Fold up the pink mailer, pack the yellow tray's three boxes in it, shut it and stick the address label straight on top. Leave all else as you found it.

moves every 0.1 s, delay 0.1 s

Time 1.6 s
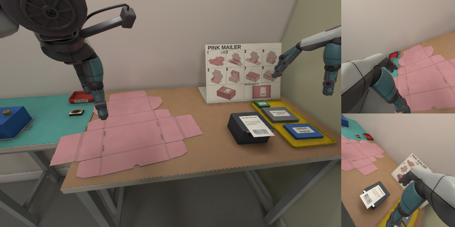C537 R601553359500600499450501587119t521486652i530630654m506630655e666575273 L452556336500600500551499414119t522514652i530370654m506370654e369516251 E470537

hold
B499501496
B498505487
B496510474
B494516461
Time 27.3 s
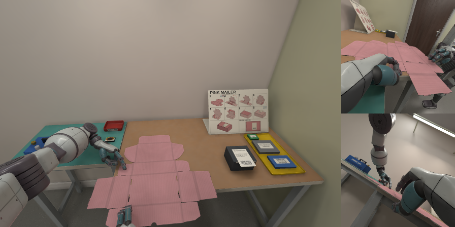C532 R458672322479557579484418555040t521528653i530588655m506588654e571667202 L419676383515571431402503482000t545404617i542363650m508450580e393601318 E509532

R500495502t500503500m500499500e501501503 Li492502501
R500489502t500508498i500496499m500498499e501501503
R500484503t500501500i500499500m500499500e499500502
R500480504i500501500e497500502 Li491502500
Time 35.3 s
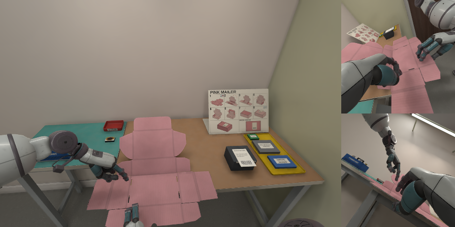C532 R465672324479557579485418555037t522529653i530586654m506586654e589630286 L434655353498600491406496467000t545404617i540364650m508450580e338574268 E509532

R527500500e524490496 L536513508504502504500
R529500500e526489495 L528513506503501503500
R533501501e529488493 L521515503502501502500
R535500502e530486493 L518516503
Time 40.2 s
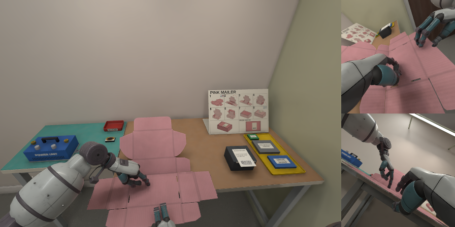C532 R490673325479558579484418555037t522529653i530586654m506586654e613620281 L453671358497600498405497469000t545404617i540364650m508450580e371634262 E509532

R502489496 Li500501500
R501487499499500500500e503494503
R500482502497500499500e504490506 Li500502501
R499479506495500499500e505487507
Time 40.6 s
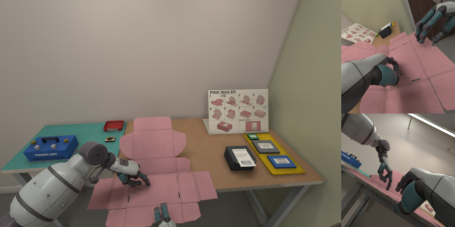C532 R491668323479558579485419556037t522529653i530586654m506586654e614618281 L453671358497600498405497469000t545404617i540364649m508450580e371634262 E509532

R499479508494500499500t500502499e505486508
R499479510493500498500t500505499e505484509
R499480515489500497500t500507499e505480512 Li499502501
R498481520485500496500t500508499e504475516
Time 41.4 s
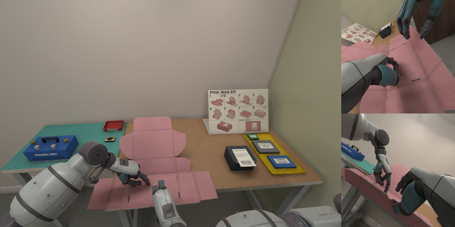C532 R489654334485581556479442578039t521527654i530586654m506586654e617602292 L453671358497600498405496469000t545404617i540364650m508450580e371634262 E509532

R497501527486500496500t500508499e495478516
R497503526487500496500e494479515
R498506524488500497500t501505500e493483513
R498510523490500498500e493488510
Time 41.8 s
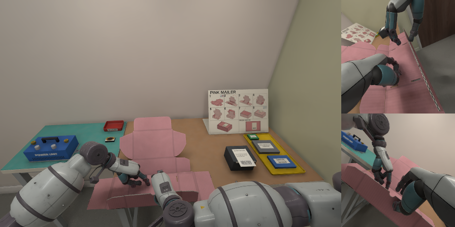C532 R488654343490592538475461589034t520532653i530586654m506586654e615592299 L453671358497600498405496469000t545404617i540364650m508450580e371634262 E509532

R499513521491500498500t502503500e493492509
R499514518492500498500t502501500e492494508
R499512513493500498500t503500500
R499507508495500499500t502498500
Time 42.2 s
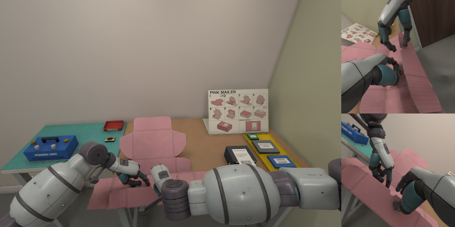C532 R487658351493597524474475593031t520535653i530586654m506586654e612587303 L453671358497600498405496469000t545404617i540364650m508450580e371634262 E509532

R500504503499500500500t503498500
R501502499502500501500t503498500
R502499494504500501500 Li500503501
R502495489505501501500t502498501
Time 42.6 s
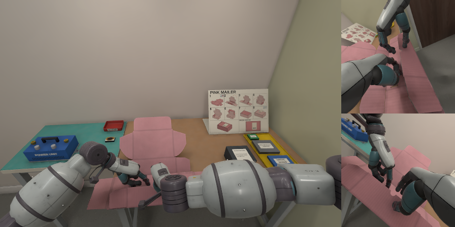C532 R487659351494598521474478594034t521532653i530586654m506586654e611586304 L453671358497600498405496469000t545404617i540364650m508450580e371634262 E509532

R502493485505501501500e505504494
R502492483506500502500t501498501e506503494
R502494482506500502500
R503497481505500501500
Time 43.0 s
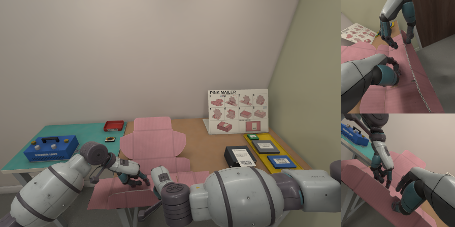C532 R488655346492596529475470592037t523529654i530586654m506586654e614588301 L453671358497600498405496469000t545404617i540364650m508450580e371634262 E509532

R502497482504500501500
R502497482504500501500t499501499e503506495
R501494484503499500500
R500489486501497500500
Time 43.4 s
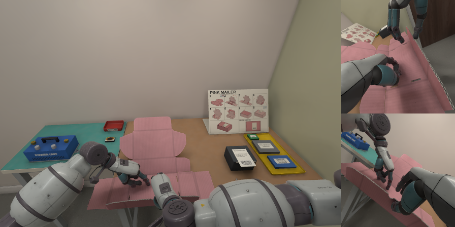C532 R489653337490593535475464590037t523529654i530586654m506586654e616591298 L453671358497600498405496469000t545404617i540364650m508450580e371634262 E509532

R500485488500496500500t499500500
R501483490500496500500e507488501
R503488490500493499500e510485499
R506495490501490497500e515483495
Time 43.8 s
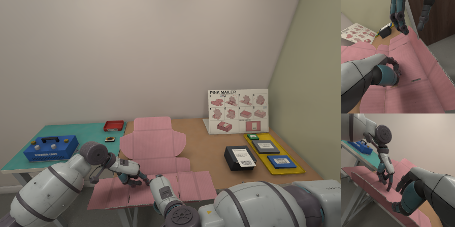C532 R489646331489593536471462588037t522529653i530586654m506586654e618588298 L453671358497600498405496469000t545404617i540364650m508450580e371634262 E509532

R510499492502486496500e521479491
R514500494502483495500e526475488
R519502495502482495500e530472484
R523502497503482495500e532470480
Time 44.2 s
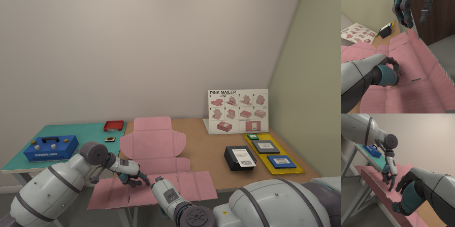C532 R493645327487592537452462579037t522529653i530586654m506586654e626580295 L453671358497600498405496469000t545404617i540364649m508450580e371634262 E509532

R527501499503482495500e533468476
R531502500502482495500e533467472
R536503501502482494500e532466469
R540504502502483494500e530465468
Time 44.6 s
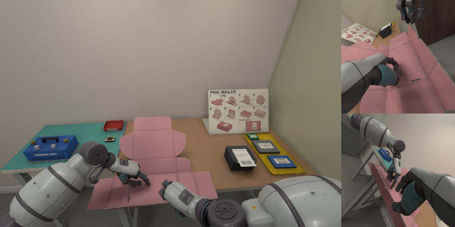C532 R504645326485591538429464561037t522529653i530586654m506586654e640566285 L453671358497600498405497469000t545404617i540364649m508450580e371634262 E509532

R543506504502483495500e527465468
R546507505502482495500 Li500504501
R550508506502482494500
R553508507502483494500
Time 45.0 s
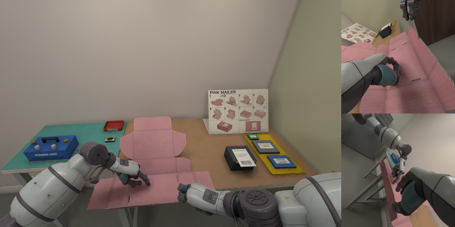C532 R522648327483591538413468538037t522529653i530586654m506586654e652553270 L453671358497600498405496469000t545404617i540364649m508450580e371634262 E509532

R554510507502483494500
R551510507501485495500 Li499504502
R532507506500491497500
R511503504
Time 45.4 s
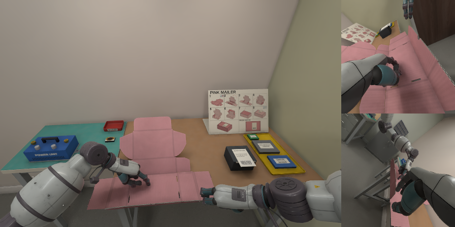C532 R544651329481591538404474514037t522529653i530586654m506586654e658541259 L453671358497600498405496468000t545404617i540364649m508450580e371634262 E509532

R501502502
hold
Li500504502
hold
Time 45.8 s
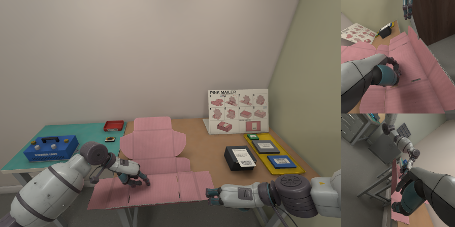C532 R547651329481591537404475511037t522529653i530586654m506586654e658540259 L454671358497600498405496469000t545404617i540364649m508450580e371634262 E509532

R501502502
hold
hold
R500501502
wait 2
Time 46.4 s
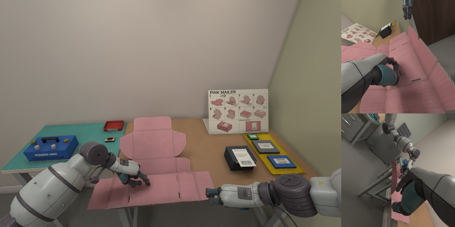C532 R547652330481591537404476511037t522529653i530586654m506586654e658540259 L453671358497600498405496469000t545404617i540364650m508450580e371634262 E509532

Rt505503501i500505501m500501500 Li500504501
Rt535519497i502530500m499516504
Rt559543482i505562488m499551503
Rt556563462i507572472m500573491
Rt523571448i505551472m501578469 Li499504501
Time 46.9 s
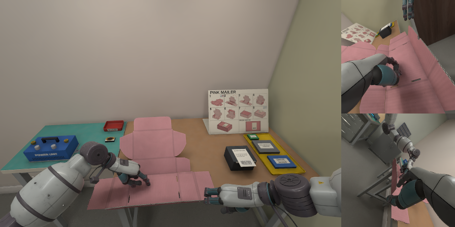C532 R547652330481591537404476512047t559548650i532621654m505609660e658540259 L453671358497600498405496468000t545404617i540364650m508450580e371634262 E509532

Rt492557456
Rt484532475i501510491m501522482
Rt490509495i501503497m500504496
Rt496496507i502492507m500469521 Li499505502
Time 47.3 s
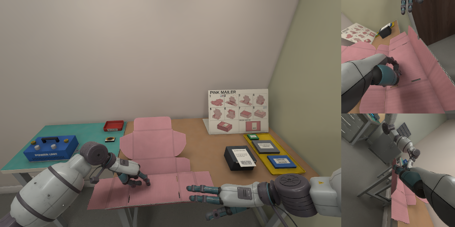C532 R547652330481591537404476512035t580624593i537673625m506686630e658540259 L453671358497600498405496469000t545404617i540364649m508450580e371634262 E509532

Rt491486517i502477519m500402521
Rt481479520i503472520m501372472 Li499506503
Rt472478515m502408427
Rt478485509i501486507m501467436 Li500505502
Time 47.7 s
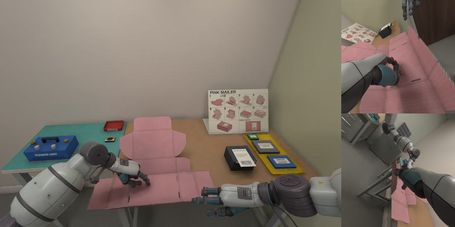C532 R547652330481591537404476512000t566612611i540653642m507583646e658540260 L453671358497600498405496469000t545404617i540364649m508450580e371634262 E509532

Rt489492503i500491504
Rt498498500m500501493
Rt500498499
R501510502501500499500t500498499
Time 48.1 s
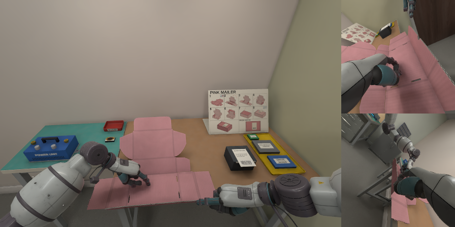C532 R547652330481591537404476511000t545598618i540637649m508550581e658540259 L453671358497600498405496469000t545404617i540364650m508450580e371634262 E509532

R501526503504500499500
R501537504506500499500t499499500
R502537505507501499500
R502530508508501500500
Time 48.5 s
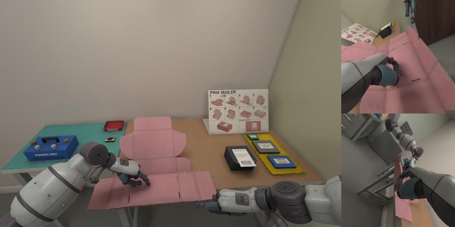C532 R547661331483590541403477510000t545596617i540637649m508550580e659550259 L454671358497600498405497468000t545404617i540364649m508450580e371634262 E509532

R501522509508500500500
R501513512507500499500
R501503517
R500497520502500500500
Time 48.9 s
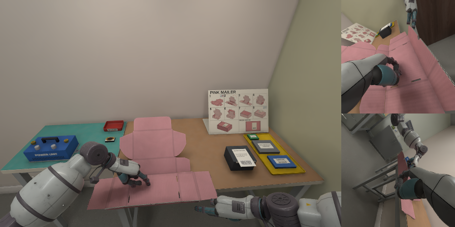C532 R547670335484585550403477508000t544596617i541637649m508550580e659565255 L453671358497600498405496468000t545404617i540364650m508450580e371634262 E509532

R496493523
R492492524
R486490525 Li499504502
R480490523i499500500
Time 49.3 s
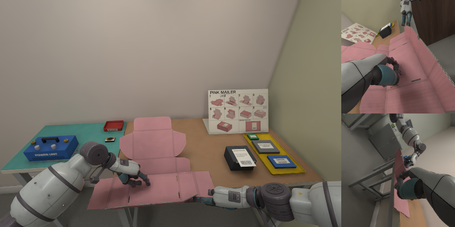C532 R546668344483584552403476507000t544596617i541636649m508550580e657564261 L453671358497600498405496468000t545404617i540364650m508450580e371634262 E509532

R477493518500501500500i498500500
R474495513
R472497506
R472499499
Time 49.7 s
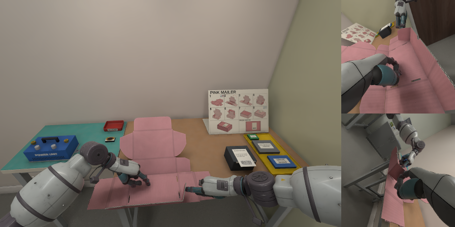C532 R536664352484584552403476508000t544596617i540635650m508550580e651562272 L453671358497600498405496469000t545404617i540364650m508450580e371634262 E509532

R475502493
R478504490i500502499e492506510
R480506488e493507509
R483508487
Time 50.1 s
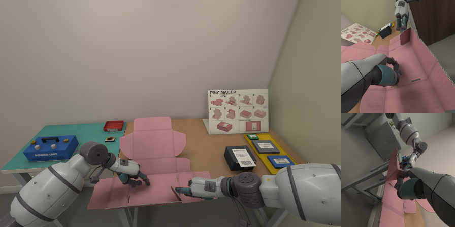C532 R525664349484584552403476508000t544596617i539635650m508550580e646563278 L453671358497600498405496469000t545404617i540364650m508450580e371634262 E509532

R488508487i501502500
R493506489 Li500504501
R497504493
R501501500i501501500
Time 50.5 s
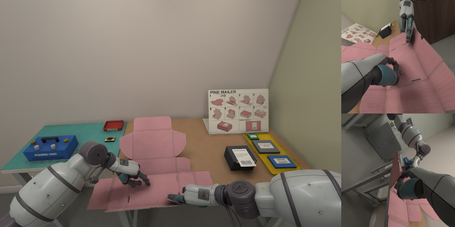C532 R519667343484584552403476508000t544595617i540637650m508550580e645567279 L453671358497600498405496469000t545404617i540364650m508450580e371634262 E509532

R505497508i501501499
R510494513i501500500
R516492518i501499500
R521491520 Li500505502
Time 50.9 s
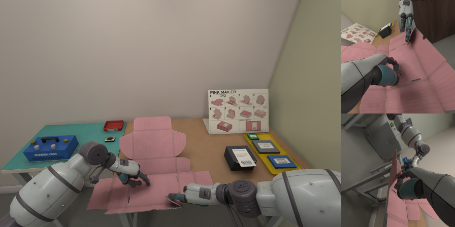C532 R522665346484584552403476508000t544595617i540638649m508550580e646564278 L453671358497600498405496469000t545404617i540364649m508450580e371634262 E509532

R524492518i500499500
R527494514i500499500
R529495510
R529496508498500500500
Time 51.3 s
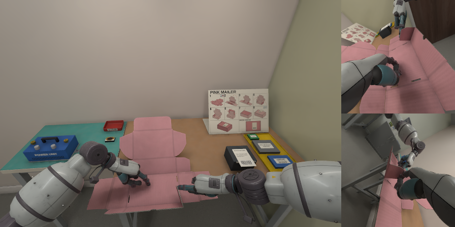C532 R533661353484584552403476508000t544595617i541636649m508550580e650559273 L453671358497600498405496468000t545404617i540364649m508450580e371634262 E509532

R526498509494501500500
R522500512490501500500
R516503514485502500500
R512505517482502500500
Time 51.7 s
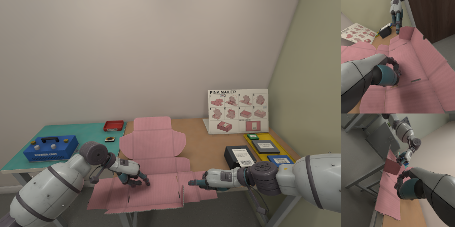C532 R543660356484587546403476510000t544595617i541636650m508550580e650553273 L453671358497600498405496468000t545404617i540364650m508450580e371634262 E509532

R510505520481503500500
R509506522480503500500
R507506523480502500500e467483534
R506507524480502500500e470497530
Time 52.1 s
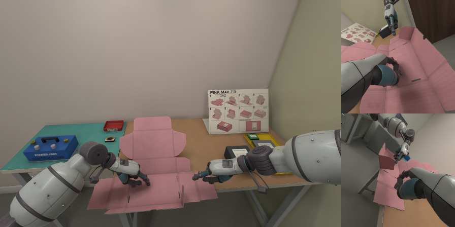C532 R548663363483597517404480521000t544595617i541636650m508550580e636539291 L453671358497600498405496468000t545404617i540364650m508450580e371634262 E509532

R506508523481503500500e473505526
R505509523481503500500e474513524 Li499505502
R503507524481502500500e475519522
R501509524481502500500e474527521
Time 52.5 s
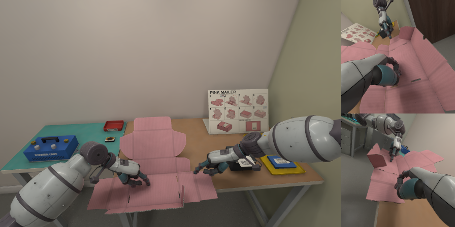C532 R550665371483598493405485529000t544595617i541636650m508550580e627542299 L453671358497600498405496468000t545404617i540364650m508450580e371634262 E509532

R500510527481503500500e471534521
R499510530482503500500e467540521
R498512528482502500500e462546520
R497510525482502500500e457548518
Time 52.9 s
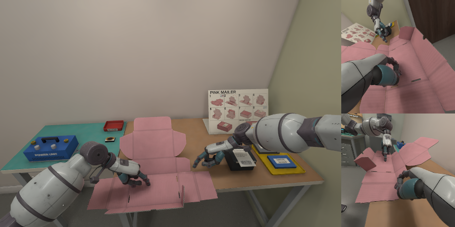C532 R550668381481592466407494535000t544595617i541636650m508550580e614557308 L453671358497600498405496468000t545404617i540364650m508450580e371634262 E509532

R497507520483503499500e455545515
R494506513486502499500e458537511
R488504506492501500500
R483503500498500500500
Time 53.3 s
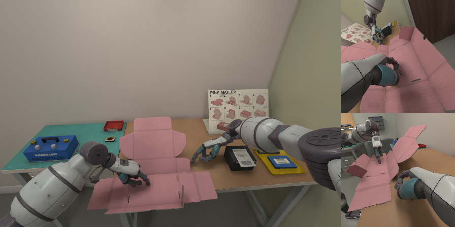C532 R548670388479580444408503539000t544595617i541636650m508550580e596576314 L453671358497600498405496469000t545404617i540364650m508450580e371634262 E509532

R485501497502498501500
R491500492504497502500
R498497485506497504500
R502492481508495506500i499500500
